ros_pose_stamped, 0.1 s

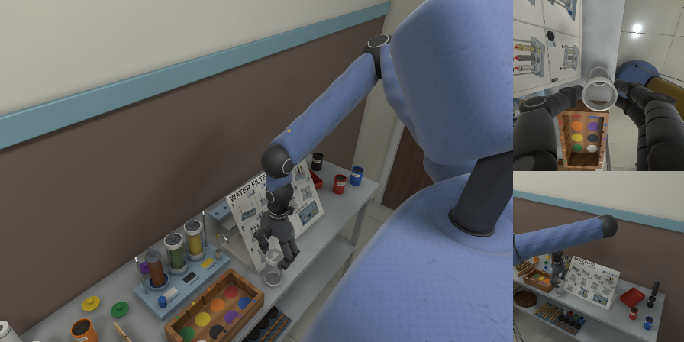R 523 -134 981, 0 0 -100, -96 -27 0, 49, tips 0 -36 176, 15 35 178, -15 37 178. Base. Camera -23 325 1822, 67 -47 -58, -56 -83 2
pose: {position: {x: 0.5233, y: -0.1340, z: 0.9810}, orientation: {x: -0.795, y: 0.606, z: 0.000, w: 0.002}}
gripper: {position: 0.0490}
thumb: {thumb_x: 0.0000, thumb_y: -0.0358, thumb_z: 0.1759}
index: {index_x: 0.0152, index_y: 0.0349, index_z: 0.1776}
middle: {middle_x: -0.0152, middle_y: 0.0365, middle_z: 0.1779}
base: {forward: 0.0000, left: 0.0000, turn_left: 0.000}

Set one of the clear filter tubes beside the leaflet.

pose: {position: {x: 0.5238, y: -0.1339, z: 0.9833}, orientation: {x: -0.795, y: 0.606, z: 0.000, w: 0.002}}
gripper: {position: 0.0356}
thumb: {thumb_x: 0.0000, thumb_y: -0.0344, thumb_z: 0.1759}
index: {index_x: 0.0152, index_y: 0.0344, index_z: 0.1776}
middle: {middle_x: -0.0152, middle_y: 0.0355, middle_z: 0.1779}
base: {forward: 0.0000, left: -0.0001, turn_left: 0.000}
